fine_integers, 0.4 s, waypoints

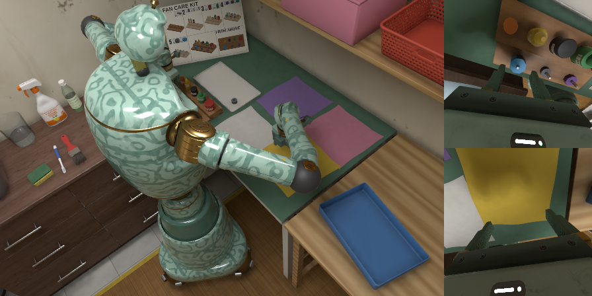R 390 -242 122, 0 0 -100, 0 -100 0, 110. L 272 426 86, 1 0 -100, 12 -99 0, 52. Base. Camera -168 -846 1237, 27 56 -79, 80 -59 -14
39003,-24173,12172,31414,-1,-16,11000,27242,42605,8647,-31360,-1846,-165,5235,0,0,0

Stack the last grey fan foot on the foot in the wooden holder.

39022,-24179,12202,31415,-1,-10,11000,29698,39847,13207,-31379,-1852,-119,5235,51,16,0
